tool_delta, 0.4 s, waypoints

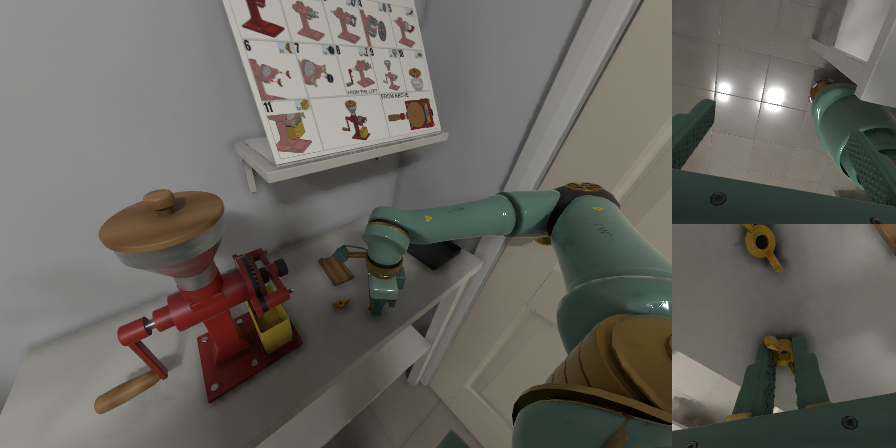R 91 438 314, 0 100 0, 8 0 100, 16. L -515 274 -159, 0 100 0, 82 0 57, 110. Base. Head -34 34. Camera 455, 0 57 82, 100 0 0

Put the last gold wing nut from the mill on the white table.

R500500503500500500484 L500500500 B500500500
